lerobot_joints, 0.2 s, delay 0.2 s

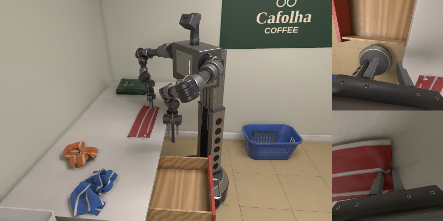R joints 67 69 -124 128 -40 -37 -13, 251 -385 813, 4 5 -100, -56 -83 -7, 23. L joints 91 37 -117 133 -70 -17 52, 361 251 932, 0 0 -100, 76 -65 0, 46. Torso joints 825. Base. Camera 908 1342 1723, -37 -81 -46, -90 44 -4
{"right_j1.pos": 67.3, "right_j2.pos": 68.7, "right_j3.pos": -124.4, "right_j4.pos": 127.6, "right_j5.pos": -40.0, "right_j6.pos": -37.0, "right_j7.pos": -13.1, "right_grip.pos": 21, "left_j1.pos": 90.8, "left_j2.pos": 37.1, "left_j3.pos": -117.0, "left_j4.pos": 132.8, "left_j5.pos": -69.7, "left_j6.pos": -17.1, "left_j7.pos": 52.1, "left_grip.pos": 42, "t1.pos": 825.1, "forward.pos": 0.0, "left.pos": 0.0, "turn_left.pos": 0.0}

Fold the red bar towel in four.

{"right_j1.pos": 66.6, "right_j2.pos": 68.4, "right_j3.pos": -124.1, "right_j4.pos": 127.4, "right_j5.pos": -38.4, "right_j6.pos": -37.2, "right_j7.pos": -14.1, "right_grip.pos": 12, "left_j1.pos": 90.8, "left_j2.pos": 37.2, "left_j3.pos": -116.9, "left_j4.pos": 132.6, "left_j5.pos": -69.7, "left_j6.pos": -16.9, "left_j7.pos": 51.9, "left_grip.pos": 42, "t1.pos": 824.9, "forward.pos": 0.0, "left.pos": 0.0, "turn_left.pos": 0.0}
